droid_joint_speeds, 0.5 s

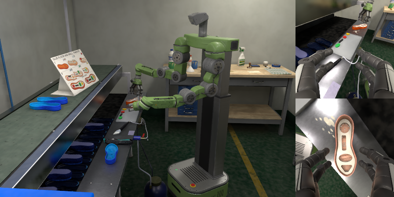R joints 70 5 76 14 53 -117 39, 305 -641 85, 22 9 -97, 36 -93 0, 69, tips 19 -43 146, 18 42 146, -18 43 146, -18 -42 146. L joints -5 10 57 30 102 -113 42, 562 -76 182, -9 -90 -44, -100 10 0, 55, tips 19 36 147, 18 -36 147, -18 -36 146, -18 36 147. Torso joints 692. Base. Camera 1270 1549 869, -42 -84 -33, -89 45 -1

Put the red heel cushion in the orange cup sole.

[-0.32, -0.56, 0.43, 0.17, -0.09, 0.34, 0.66, 0.64, 0.000, 0.028, -0.002, 0.000, -0.030, -0.002, 0.000, -0.034, -0.002, 0.000, 0.031, -0.002, 0.00, 0.00, 0.00, 0.00, 0.00, 0.00, 0.00, 0.56, 0.000, 0.000, 0.000, 0.000, 0.000, 0.000, 0.000, 0.000, 0.000, 0.000, 0.000, 0.000, 0.000, 0.000, 0.000, 0.000]
